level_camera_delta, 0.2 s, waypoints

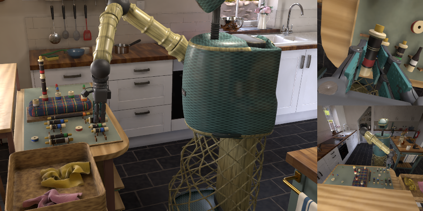R -267 623 1439, -8 100 0, -31 -3 95, 22. Base. Camera 741, 0 36 93, 100 -1 0

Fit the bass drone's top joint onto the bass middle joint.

R475450523502508521478 B500500500
